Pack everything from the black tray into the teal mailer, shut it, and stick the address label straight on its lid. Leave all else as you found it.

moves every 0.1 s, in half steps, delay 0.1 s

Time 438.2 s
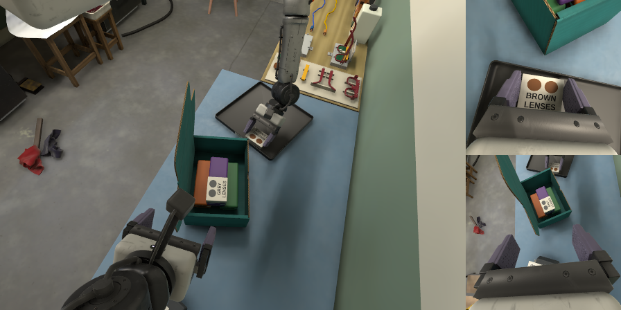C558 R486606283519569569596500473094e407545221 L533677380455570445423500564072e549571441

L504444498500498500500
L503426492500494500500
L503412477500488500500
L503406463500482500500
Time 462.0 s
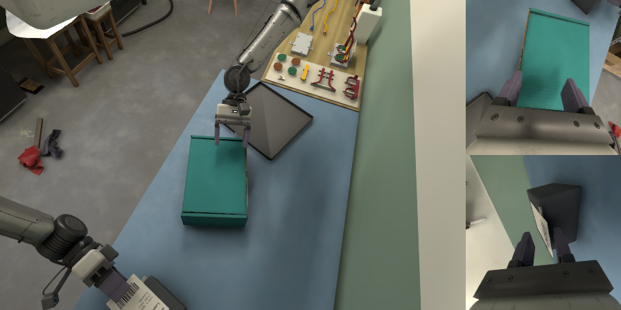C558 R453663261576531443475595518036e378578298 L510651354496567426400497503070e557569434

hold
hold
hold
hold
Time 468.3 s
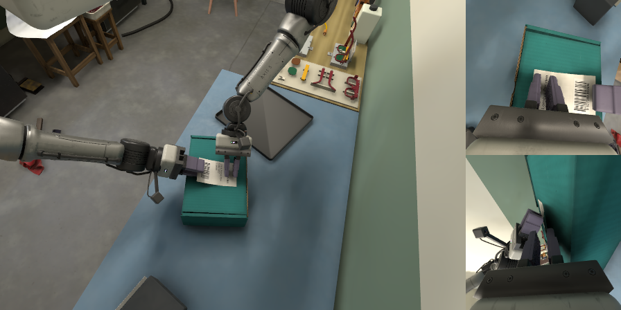C558 R490656338595531499469595500015e393585314 L511658334497566425400497502013e555578417

R454492501500500500515
R450482501 L498494501
R444468502500500500540 L495484503502498499515
R436448501500500500540e433456489 L476478500
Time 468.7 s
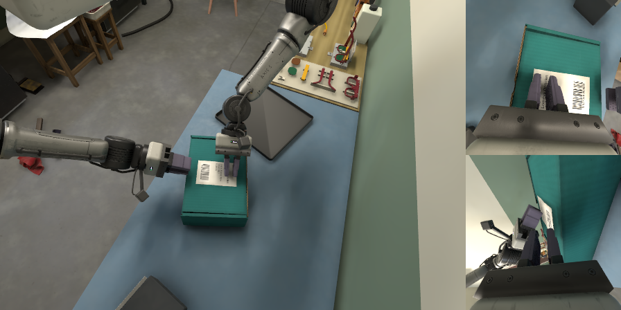C558 R481653338595531499469595500020e386582312 L510658334497567426400497502013e555578418

R429432499500500500540e423444487 L456484500
R429424499500500500540e424438489 L438490500
R439426502500500500540e432438491 L438498500
R459442501500500500540 L454506501499500503500
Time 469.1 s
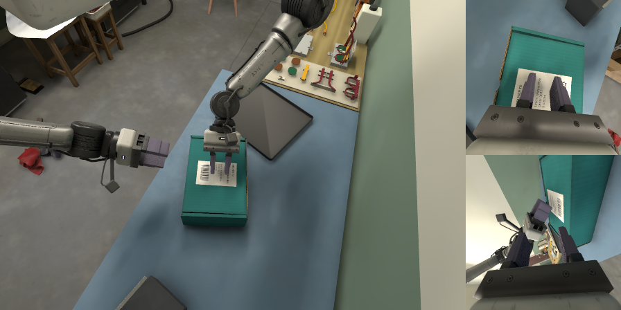C558 R467639338595531499469595500056e371571310 L501655334498567426400498501028e553580417

R473462499499500498534 L474516501
R487480500 L490522502500500504500
L496522500
L500514500500500500500
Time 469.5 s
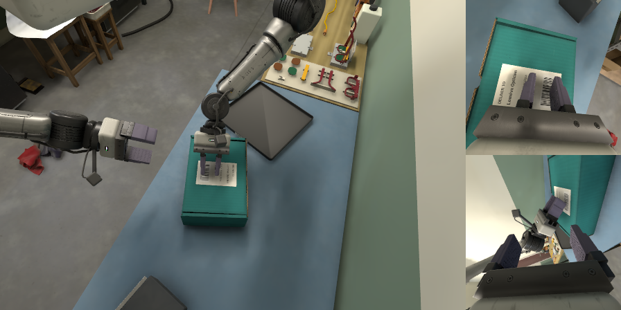C558 R461632338595531499469595500094e364563309 L496658334496566425400495501028e547583416

L501510502503500497500
L500510504501500493500
L499506503501500493500
R500500500 L501494502
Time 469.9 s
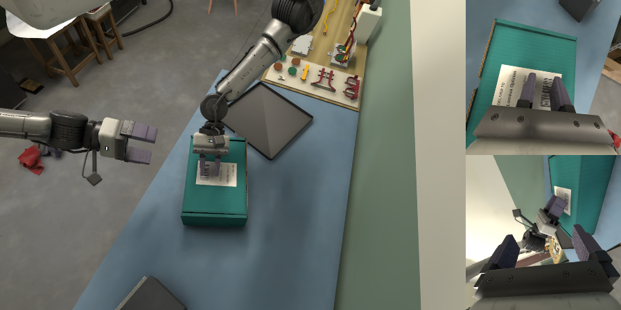C558 R462632338595531499469595500094e364564309 L496658334498566425400498501028e547583416

L503476503502500499540
L507448515501500502540e532476516
L511430533500500504540
L517424556499500503540
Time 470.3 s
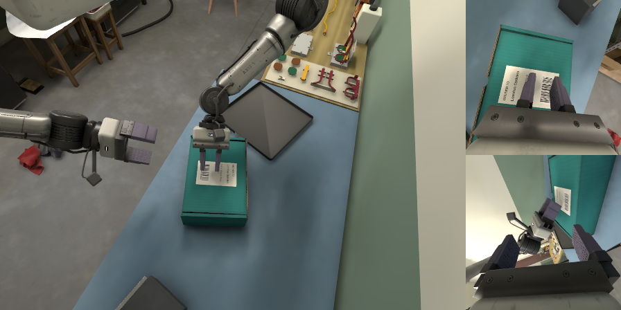C558 R461632338595531499469595500094e364564309 L496651336498567426400499501030e550582417

L518426573501500502540
L520430577500500500540
L520436568500500500540
L515452552500500500532
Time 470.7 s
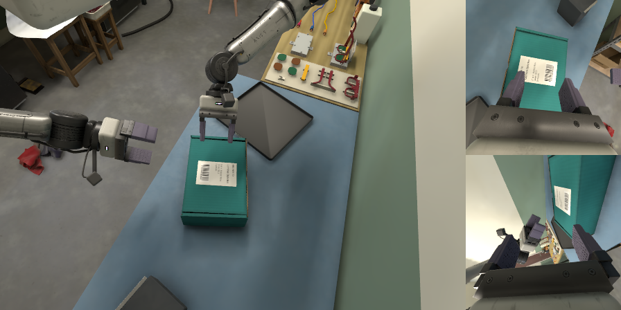C558 R462632338595531499469595500094e364564309 L500636350497567426400497501066e557571430

L510468537
L504484518
hold
hold
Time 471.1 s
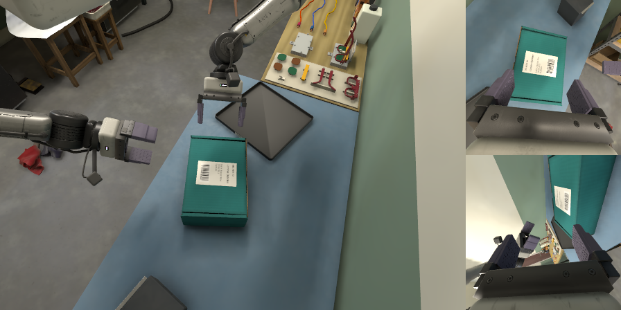C558 R462632338595531499469595500094e364564309 L502630357497567426400497501094e559564439

hold
hold
hold
hold
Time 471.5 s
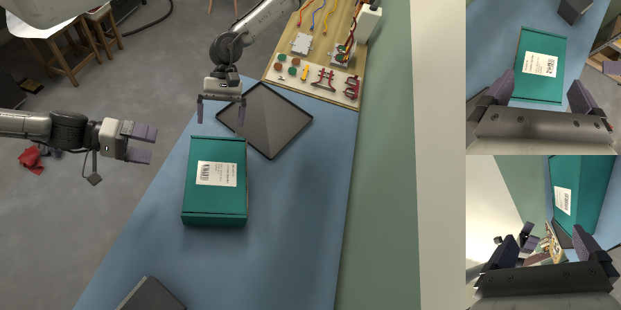C558 R462632338595531499469595500094e364564309 L502630357497567426400497501094e559564439

hold
hold
hold
hold
